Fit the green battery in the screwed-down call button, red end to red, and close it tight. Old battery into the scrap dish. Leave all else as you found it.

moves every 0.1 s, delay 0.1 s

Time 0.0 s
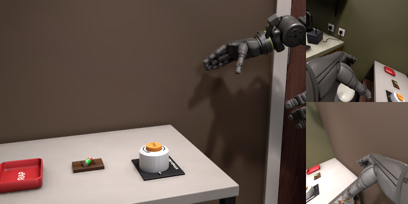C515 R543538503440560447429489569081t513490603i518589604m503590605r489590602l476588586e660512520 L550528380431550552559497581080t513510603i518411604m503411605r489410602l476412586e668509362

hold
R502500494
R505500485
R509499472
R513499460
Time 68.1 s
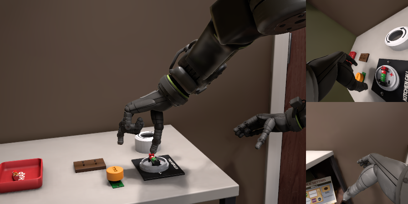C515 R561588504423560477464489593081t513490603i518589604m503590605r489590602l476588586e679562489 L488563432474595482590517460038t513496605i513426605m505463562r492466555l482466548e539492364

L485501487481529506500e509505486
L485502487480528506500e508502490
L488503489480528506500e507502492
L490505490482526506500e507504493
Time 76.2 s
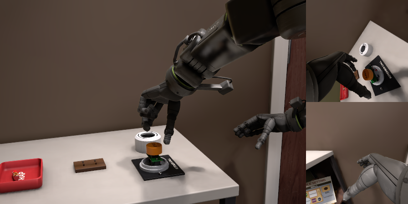C515 R561588504423560478464489593081t513490603i518589604m503590605r489590602l476588586e679562489 L498560441468593485547502412074t513511603i519414605m504434603r492466555l482467550e542492360

hold
hold
hold
hold
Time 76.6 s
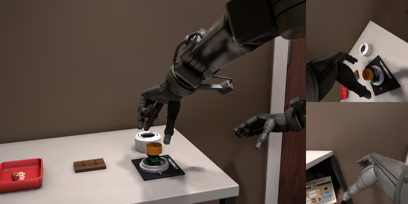C515 R561588504423560477464489593081t513490603i518589604m503590605r489590602l476588586e679562489 L498560441468593485547502412080t513511603i519414605m505411605r492466555l482467550e542492360

hold
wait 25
L500498507503494499500
L498497515506487497500e490498513
L496496524510479495500
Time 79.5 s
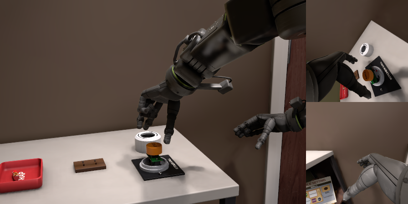C515 R561588504423560478464489593081t513490603i518589604m503590605r489590602l476588586e679562489 L498560443470594486552504415080t513511603i519413605m505411605r492466555l482467550e541492361

L494496529512474493500
L493497533513471492500
L493498534512469491500
L493499535511468490500
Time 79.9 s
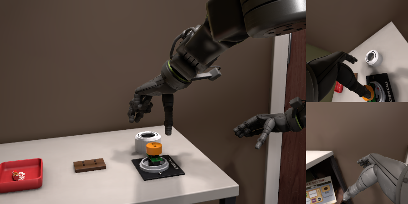C515 R561588504423560478464489593081t513490603i518589604m503590605r489590602l476588586e679563489 L496559452482598491575508434080t513511603i519413605m505411605r492466555l482467550e536493369

L493502534509469489500e481504544
L495507530507472490500e485505540
L496512524506477492500e489508534
L498516516504484495500e493510525
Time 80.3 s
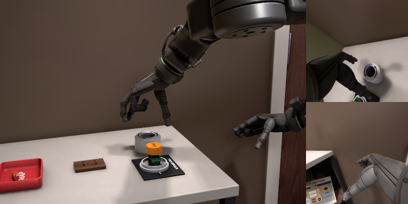C515 R561588504423560478464489593081t513490603i518589604m503590605r489590602l476588586e679562488 L493561465498600499595501470080t513511603i519413605m505411605r492466555l482467550e528495386

L499517508
L501512503
L501505501500499500500
L501501500
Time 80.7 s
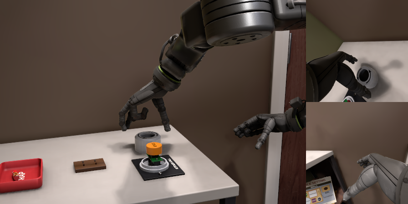C515 R561588504423560477464489593081t513490603i518589604m503590605r489590602l476588586e679562488 L493566467501600500597499477080t513511603i519412605m505411605r492466555l482467550e527498390

hold
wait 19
L503503501t500490502i501505501m500504500
L505508502i501505501m500505500
L505513502i500503500
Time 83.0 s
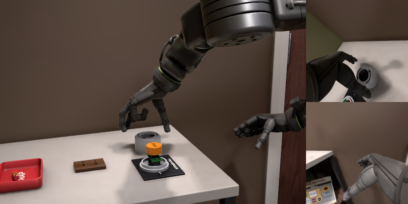C515 R561588504423560477464489593081t513490603i518589604m503590605r489590602l476588586e679562489 L493567467501600500597500477078t513506604i520417606m505413605r492466555l482467550e527499390

L504516501t500495500i500499499m500504500
L502516501i500497499m500505500
L501513500t500497500i500497498
L501509500t500496500i500492498m500505500
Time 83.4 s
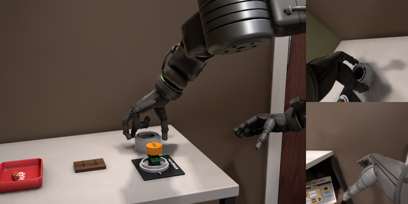C515 R561588504423560477464489593081t513490603i518589604m503590605r489590602l476588586e679562489 L494572467501600500597499477067t513499605i520421607m505418605r492466555l482467550e527501391

L501505500t500496500m500505500
Lt500496500m500505500
Lt500496500m501505500
Lt500496500m501505500
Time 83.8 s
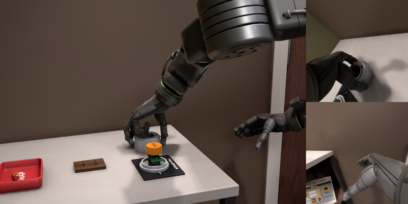C515 R561588504423560477464489593081t513490603i518589604m503590605r489590602l476588586e679562489 L494575467501600500597499477064t513495605i520414605m505424605r492466555l482467550e527503392

Lt500499500i500501500m500501500
Lt500494500i500503501m500503500r500500499l500500499
Lt500489499i500505501m500505499r500500497l501500498
Lt500488499i500505501m500506499
L501498500500499500500t500489499i500505501m500508499r500500498l501500498
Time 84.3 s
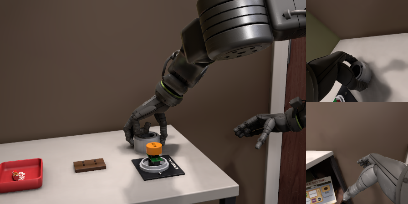C515 R561588504423560477464489593081t513490603i518589604m503590605r489590602l476588586e679562489 L494575467501600500597499477060t513493605i520416606m505425605r492466554l482467549e527503392

L501491500500495500500i500503500m500511499r500500498l500500498
L501481500500490500500i500503500r500500498
L501471499500485500500t500490499m500512499r500500498l500500498e497483507
L502465497500480500500m500511499r500500498e496472510
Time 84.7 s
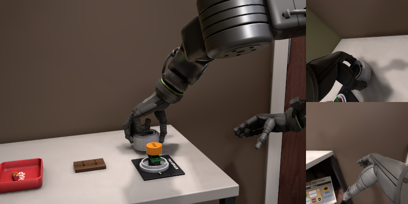C515 R561588504423560477464489593081t513490603i518589604m503590605r489590602l476588586e679562489 L494572467501600500598499483056t514491604i519422607m505424605r492466551l482467547e527502392

Re500500500 L503465486500478501500e498465505
L505469473499478501500r500499498l500499498e501464496
L506478458499479500500e505465484
L508487449499480499500e508466478
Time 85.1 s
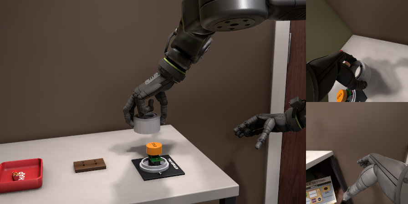C515 R561588504423560477464489593081t513490603i518589604m503590605r489590602l476588586e679562488 L495560462500600501599500511055t514491604i520422607m505424605r492466549l482466544e527488391

L508494445500480499500e510471477
L508499449500478499500r500499499l500499499e510474481
L506507464499474500500e503481501
L504514480499472500500e497487521
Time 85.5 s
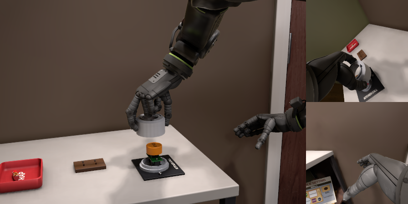C515 R561588504423560477464489593081t513490603i518589604m503590605r489590602l476588586e679562488 L497558445500600501595499532055t514491604i520422607m505424605r492465548l482466543e530481385

L502518493499477500500e494492527
L501517498499486500500e495498523
L501510499499493500500e497500513
hold
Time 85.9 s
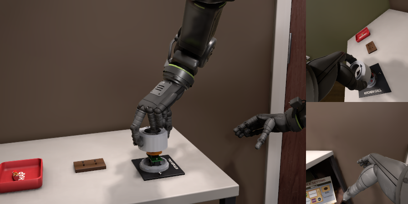C515 R561588504423560477464489593081t513490603i518589604m503590605r489590602l476588586e679562488 L498564440500600500582500557055t514491604i520422607m505424605r492465547l482465543e529477393

hold
L502500500
hold
hold
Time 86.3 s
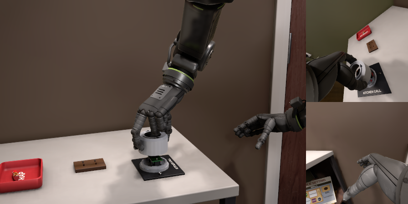C515 R561588504423560478464489593081t513490603i518589604m503590605r489590602l476588586e679562488 L498565440500600500581500559055t514491604i520422607m505424605r492465547l482465543e528477393

hold
L502502502
L503505503
L503508503
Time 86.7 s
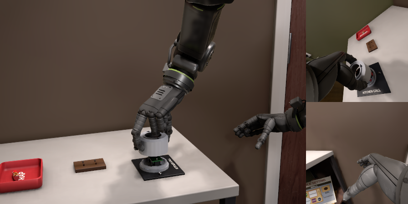C515 R561588504423560477464489593081t513490603i518589604m503590605r489590602l476588586e679562488 L498565440500600500581500559055t514491604i520422607m505424605r492465547l482465543e528478393

L502509502
L501509500
L501508500
L501507500
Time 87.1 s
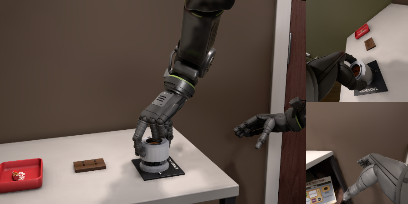C515 R561588504423560477464489593081t513490603i518589604m503590605r489590602l476588586e679562488 L498569441500600500581500559055t514491604i520422607m505424605r492465547l482465543e528480395

L501506500
L501505500
L501504500
hold
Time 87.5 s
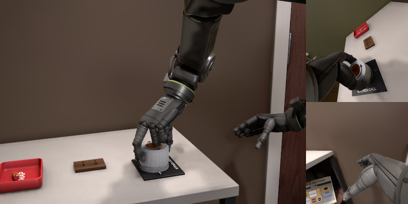C515 R561588504423560477464489593081t513490603i518589604m503590605r489590602l476588586e679562488 L498571441500600500581500559055t514491604i520422607m505424605r492465547l482465543e527482395

Lt500488499m500509499r499499499
hold
hold
L501500501500523500500
L502500501500546499500e509506458
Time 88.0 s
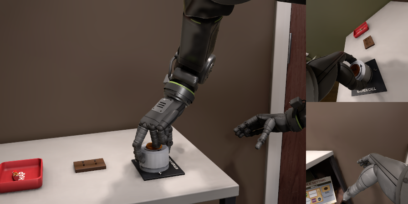C515 R561588504423560477464489593081t513490603i518589604m503590605r489590602l476588586e679562488 L498572441500600500584500554055t513491604i520422606m505424605r491464547l482465543e527482394

L502500501501562499500e517520434
L502500500501567500500e524531428
L501500499501568501500e529530432
L501500499501567501500e529525444
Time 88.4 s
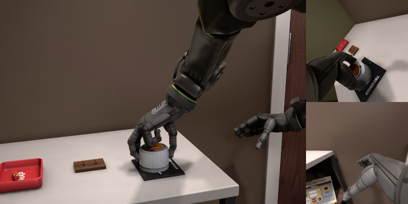C515 R561588503423560477464489593081t513490603i518589604m503590605r489590602l476588586e679562489 L499572440502600500599498489055t512490604i520422606m504423605r491464547l482465543e532487377

L500500500501560501500e522516463
L500500501501553500500
L500499501501547500500
L499499501501543500500e499492502
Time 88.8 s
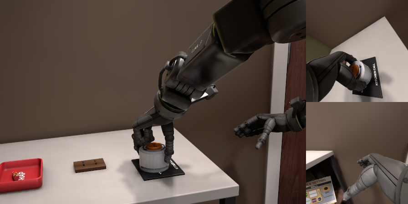C515 R561588504423560478464489593081t513490603i518589604m503590605r489590602l476588586e679562489 L499572440501600498561498421055t512491604i520422607m504424605r491464547l482465543e540491363

L499499501501540500500
Re500500500 L499499502501539500500e499520501
L500500502501544499500
L500500501501554499500
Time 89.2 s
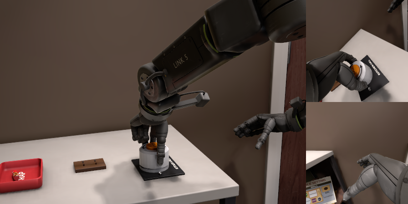C515 R561588504423560478464489593081t513490603i518589604m503590605r489590602l476588586e679562489 L498572439499600498516498401056t514492604i520422607m505425605r491464547l482465543e539495364

L501499502501563498500
L502499502502567498500
L502499503502564498500e477510548
L503499503501556498500
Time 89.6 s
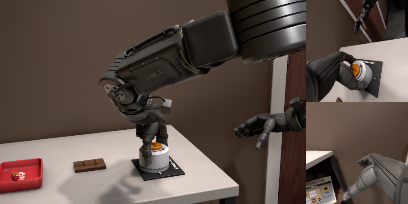C515 R561588504423560478464489593081t513490603i518589604m503590605r489590602l476588586e679562489 L497572439499600499451499413055t514492604i520422607m505425605r491464547l482465543e535501372

L503499503500550499500e481494549
L503499502499538499500e486486542
L503498502499522499500
hold
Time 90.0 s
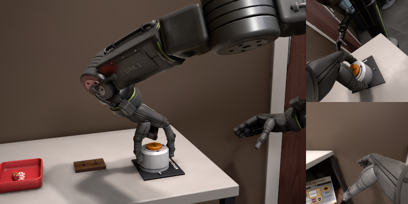C515 R561588504423560478464489593081t513490603i518589604m503590605r489590602l476588586e679563489 L497572440499600500412500453056t514493604i520422607m505426605r491464547l482465543e528500387

L503499501500502500500
hold
hold
hold
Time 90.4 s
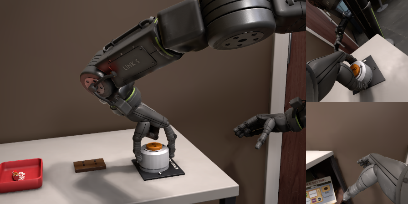C515 R561588504423560478464489593081t513490603i518589604m503590605r489590602l476588586e679562489 L497572440499600500410499456056t514493604i520422607m505426605r491464547l482465543e528498390

L503499502500498499500t499493500m500503500
L503499502500497499500t499500500m500501500
Lt500501500i500499500m500499500
Lt500501500i500498500m500498500
Lt500501500i500497500m500497500
